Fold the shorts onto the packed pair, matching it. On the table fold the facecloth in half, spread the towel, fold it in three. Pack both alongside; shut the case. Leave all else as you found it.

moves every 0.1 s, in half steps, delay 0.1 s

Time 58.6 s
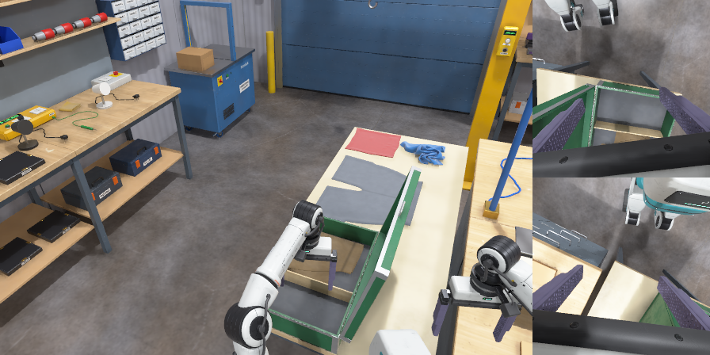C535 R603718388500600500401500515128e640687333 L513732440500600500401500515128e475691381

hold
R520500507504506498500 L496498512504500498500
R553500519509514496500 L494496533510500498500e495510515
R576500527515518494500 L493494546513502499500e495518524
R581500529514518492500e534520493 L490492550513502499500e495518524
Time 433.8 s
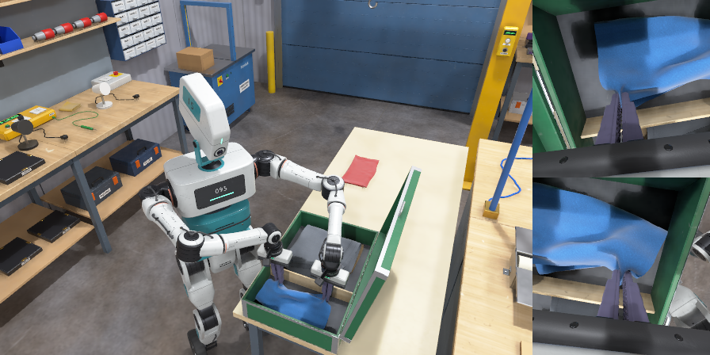C535 R495815516510599505411507546007e423729481 L539815493498599510411494546004e550733559

R506532515506500498500 L508532514506500498500
R505528513504500498500 L506528510504500498500
R506524510503500497500 L505524511
R506522510 L505522511502500499500
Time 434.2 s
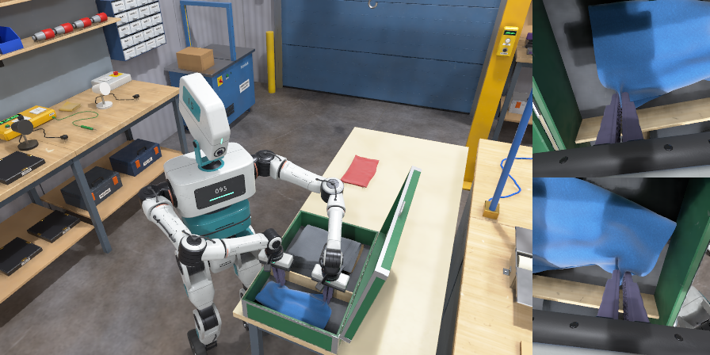C535 R497822519512599508411507546007e424734482 L540822496500599514411493546004e550736559

R505520511502500499511 L506520510
R498514510 L504512505502500499500
R492506508500500500525
R488502507
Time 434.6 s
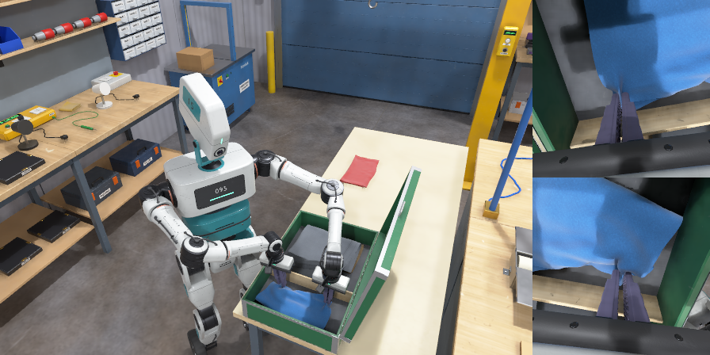C535 R498825521513599509411507546017e425737483 L542826498500599515411493545004e550738559

R487500505500500500514
R485500506
R486496508
R492484506
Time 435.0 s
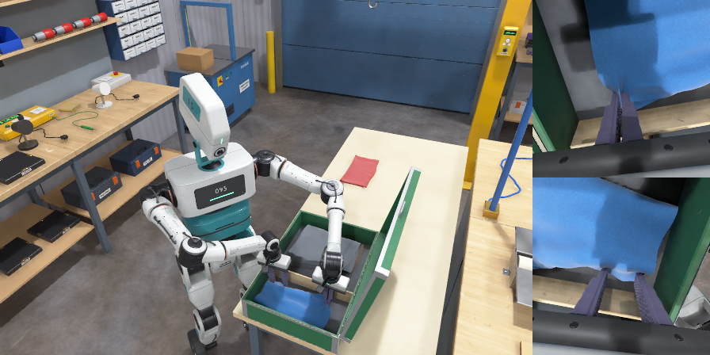C535 R495826522513599509411507546046e423736482 L542826498500599515411493545004e550738559

R498472501
R500480500
R500494500
hold
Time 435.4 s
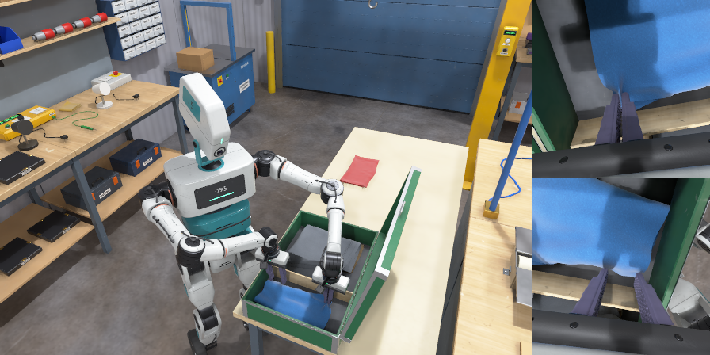C535 R494822523513599509411507546046e422734481 L542825498500599515411493545004e550738559

hold
hold
R500504506500500504494
R501510513497500508500
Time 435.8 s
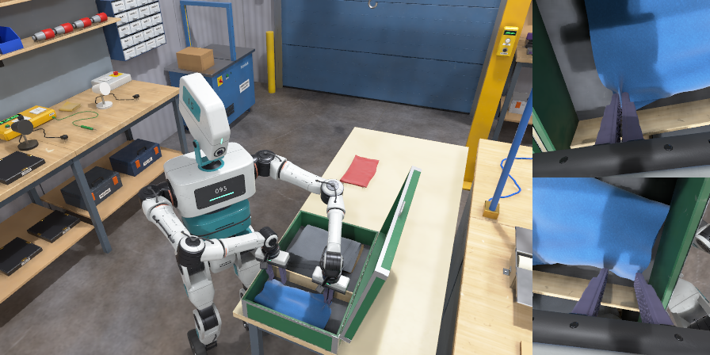C535 R494822523513599509411507546046e423734481 L542825498500599515411493545004e550738559

R502512514496500510500
R501514513496500510500
R501520508495500509500
R501524502496500506500
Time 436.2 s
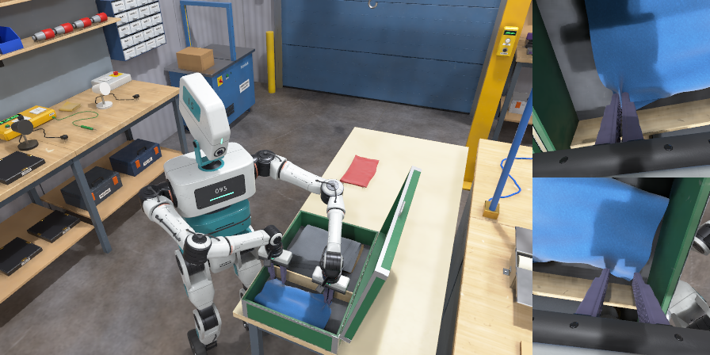C535 R494824526506600507411502546040e428735485 L542825498500599515411493545004e550738559

R500516500
hold
R500500500500500500500
hold
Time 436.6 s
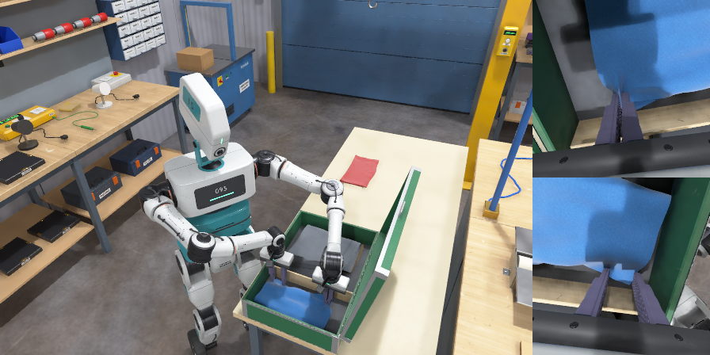C535 R494827526503600505411500546040e430737488 L542825498500599515411493545004e550738559

hold
R500504500
R500506500
R500508500
R500508500
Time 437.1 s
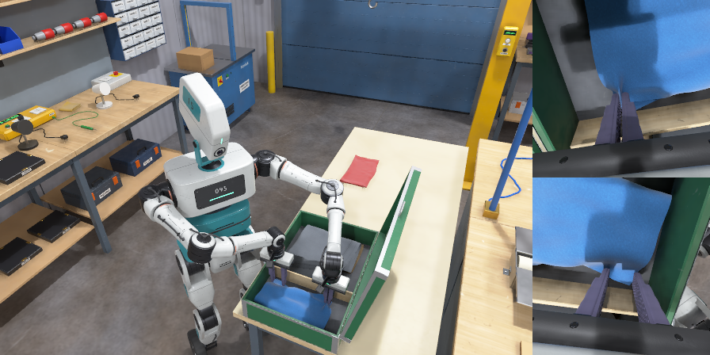C535 R494828526503600505411500546040e430737488 L542825498500599515411493545004e550738559

R501510502
R501510502
hold
hold
R501506502
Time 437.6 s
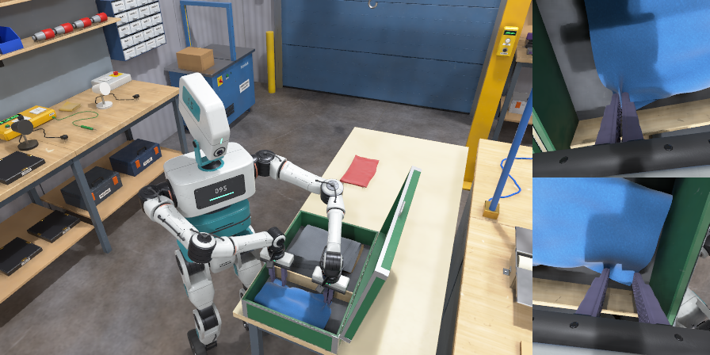C535 R494828526502600505411500546040e430737488 L541825498500599515411493545004e550738559

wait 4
R501508502502500499492
R503506501
R504506500502500499490
R506508498
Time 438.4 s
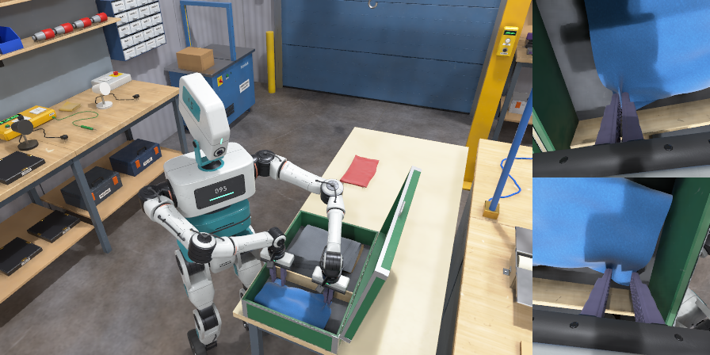C535 R494828526502600505411499546030e430737488 L541825498500599515411493545004e550738559

R506506498499500498492
R505506496
R505508496500500500496
R507508495
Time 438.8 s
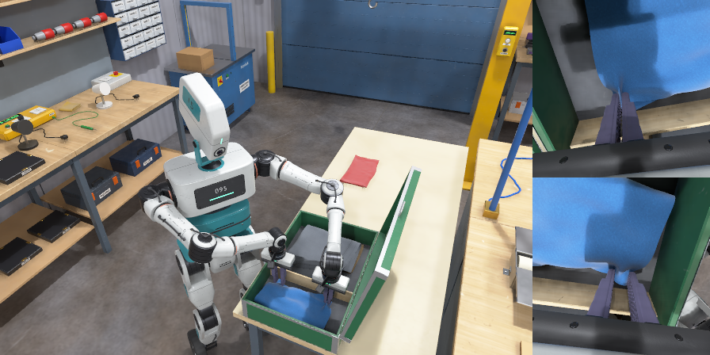C535 R495828526502600505411500546019e431737489 L541825498500599515411493545004e550738559

R506506498499500498494
R506506498
R505508496500500500495
R505506496
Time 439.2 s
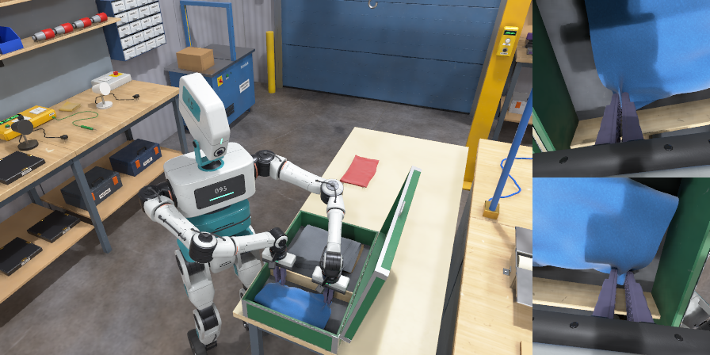C535 R496828525502600505411500546010e431738489 L541825498500599515411493545004e550738559

R505506496500500500495
R505508496499500498495
R505508496
R505506496
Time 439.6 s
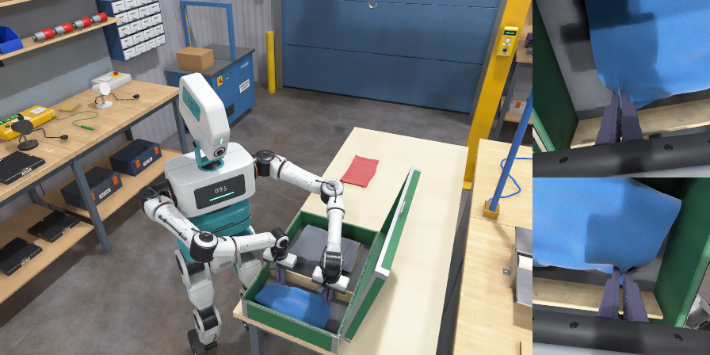C535 R497828525502600505411500546007e432738490 L541825498500599515411493545004e550738559

hold
hold
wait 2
R500496496501500497500 L501494502
R499484492501500493500 L501486502498500501500
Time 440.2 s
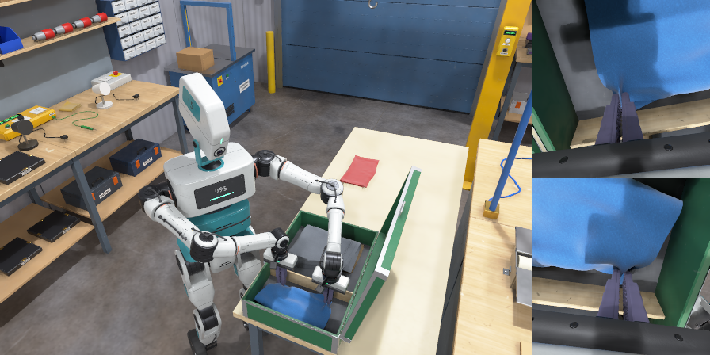C535 R497828525502600505411500546007e432738490 L541825498500599515411493545004e550738559

R498478490501500491500 L501482502496500502500
R496474491502500490500 L498482501
R496472491503500492500 L501482502499500503500
R496472491501500493500 L500482500497500503500
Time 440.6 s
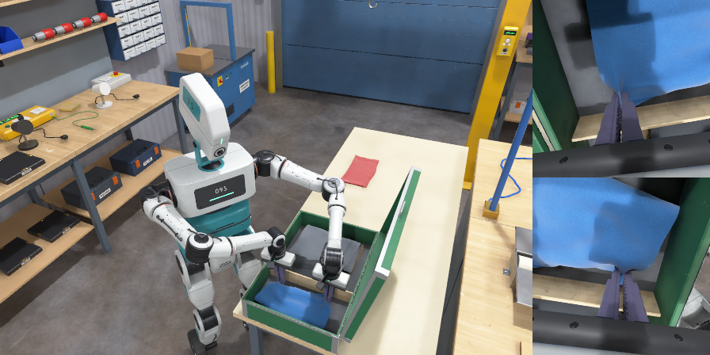C535 R497824523508600506411504546006e428735485 L542822498500599514411494546004e551736561

R495472487498500496500 L495476493
R492468482496500502500 L491468484496500502500e499480492
R489466479497500503500 L489466479496500502500
R489466479496500502500 L489466479497500503500
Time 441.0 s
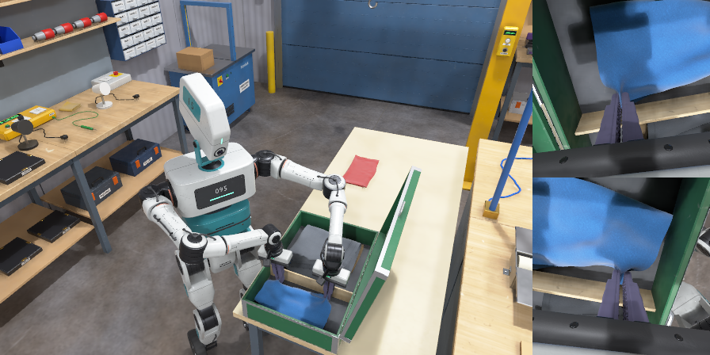C535 R496817520510599505412507546006e424731482 L541817497498599511411493546004e552733562

R489466479496500502500 L489466479495500504500
R489466479494500502500 L489466479
R489468479494500502500 L489466479496500502500
R489466479496500502500 L489466479496500502500
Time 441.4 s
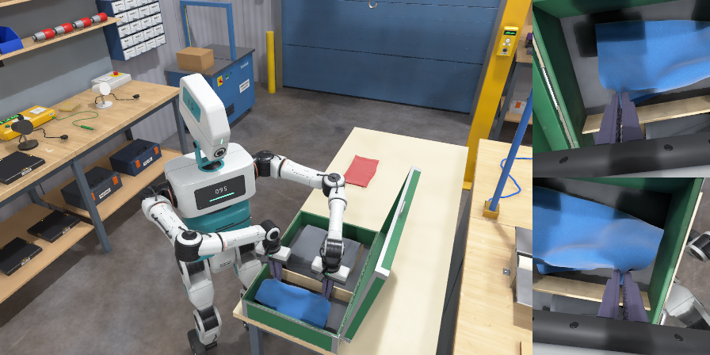C535 R493810515509600502411507546006e422726480 L538809492497600508411493546004e551730560

R489466479497500503500 L489468479494500502500
R489466479495500504500 L489466479
R490468480494500502500 L490466480497500503500
R490468480496500502500 L490468480497500503500
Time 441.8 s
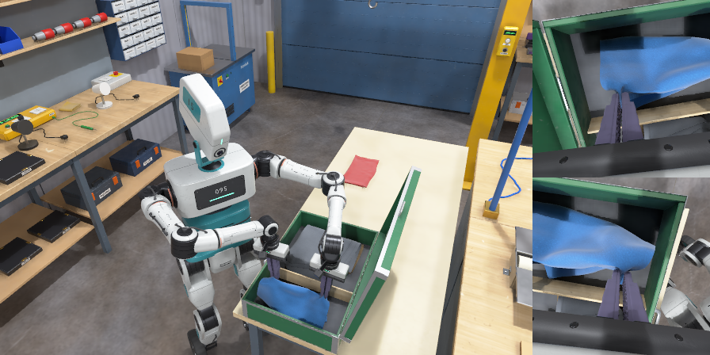C535 R491802511507600499411507546006e419721479 L536802487495600505412494546004e550727558

R495480487498500501500 L493480488
L498494496498500501500
hold
hold
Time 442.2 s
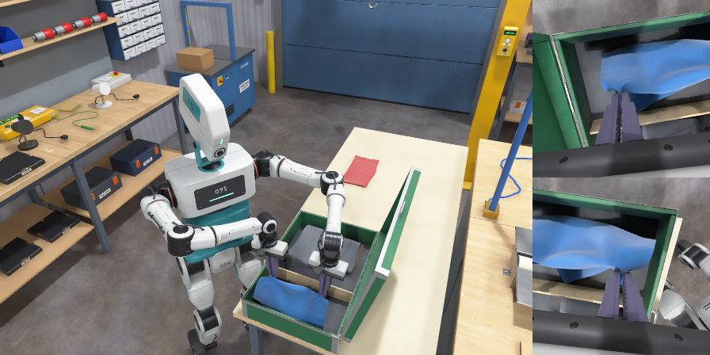C535 R489798508506600497411507546006e418719478 L534797485494600503412493546004e549726557

hold
hold
hold
R498502501
hold
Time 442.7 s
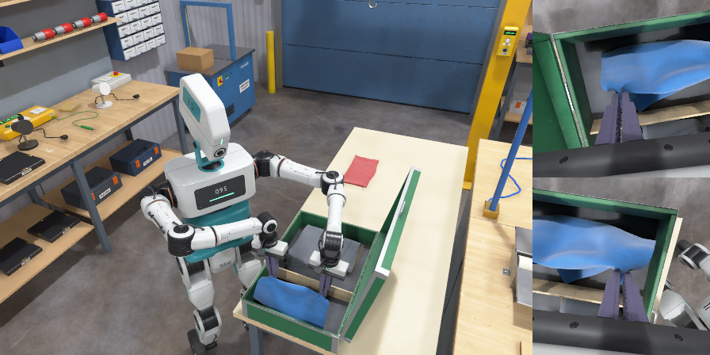C535 R489798508506600497411507546006e418719478 L535797485494600503412493546004e549726557

R500500500
hold
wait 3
R502516504 L502516504502500499500
R503532507501500502500 L503532507
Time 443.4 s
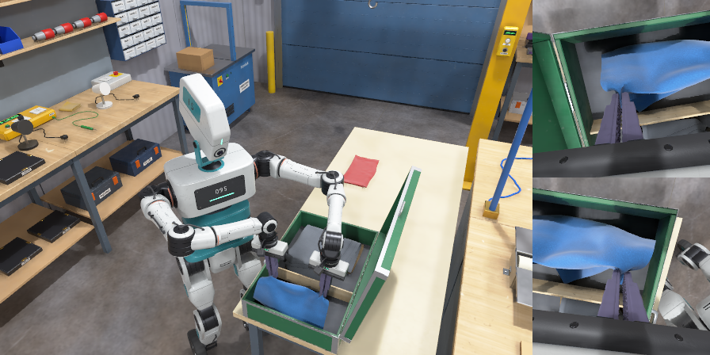C535 R489798508506600497411507546006e418719478 L535797485494600503412493546004e549726557

R503538507 L504538509502500499500
R505538507499500503500 L506538510504500498500
R503538507499500503500 L505538511
R504538509501500502500 L505536511502500499500
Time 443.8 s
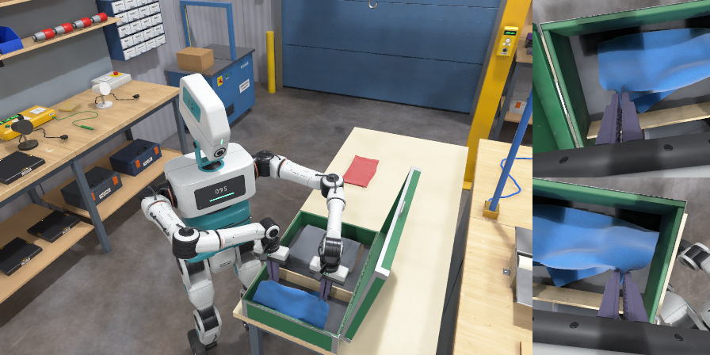C535 R490807510504600498411505546006e421723480 L536806487495600506411493546004e550729557

R506536510501500502500 L507532512502498499500
R509534516502500504500 L509526516504500498500
R510534520 L508524518
R510534520501500502500 L508524518504500498500
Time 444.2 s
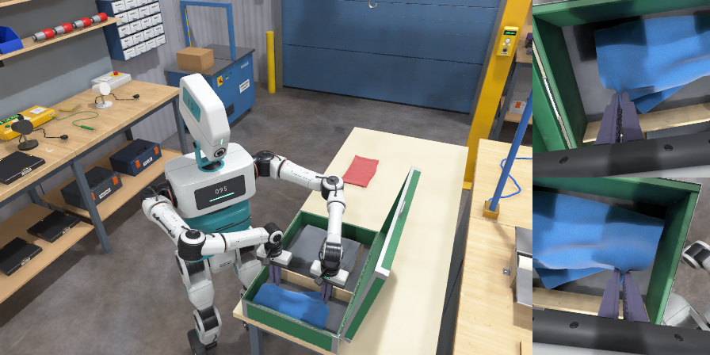C535 R492815513502600499411502546006e424728482 L537812490496600508411493546004e550732558

R508534518501500502500 L509524516
R509532518501500502500 L509524516502500499500
R509530516 L506520515502500499500
R508526514 L505516513
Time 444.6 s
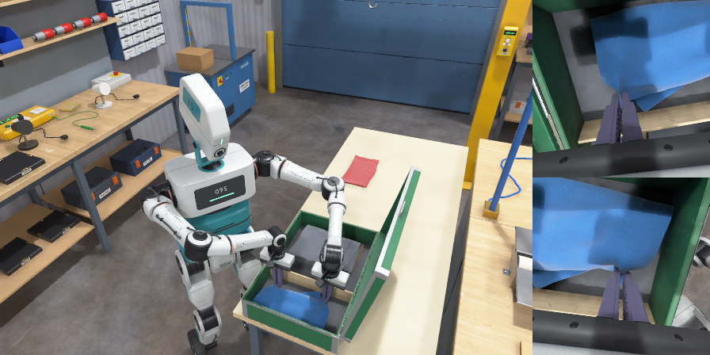C535 R494822517500600499411500546006e428732485 L539818494497600509411493546004e551734560

R505524513 L505514511
R505522511 L504514509
R503514507 L502508506
R501506502
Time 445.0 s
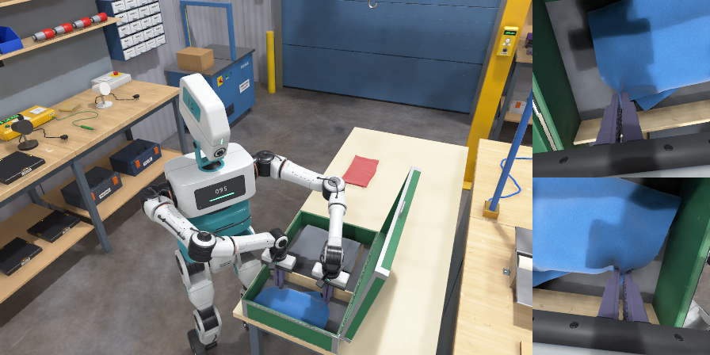C535 R495827519500600499411501546006e431736488 L540821496497600509411493545004e552735562

L500500500
hold
hold
R500502500503500501508
hold
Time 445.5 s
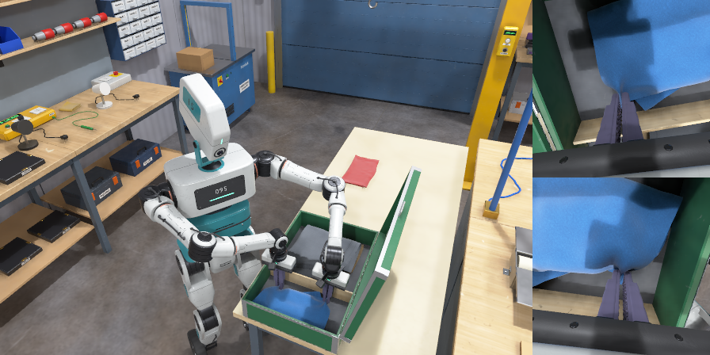C535 R495827519500600499411501546006e431736488 L540821496497600510411493545004e552735562

hold
R501502502
R502502506
R504502509
